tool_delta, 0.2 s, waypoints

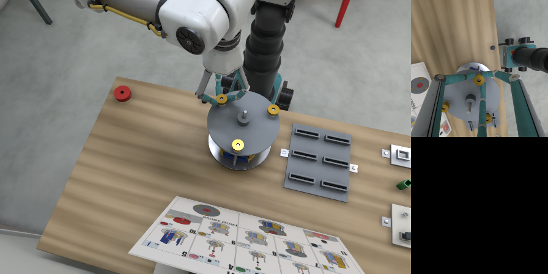R 21 591 372, 0 100 1, 82 0 57, 20, tips 0 -17 198, 14 4 198, -8 16 199. Camera 738, -3 91 41, 100 3 0

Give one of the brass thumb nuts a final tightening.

R499500497501500477501t500499500i501501500m499500500
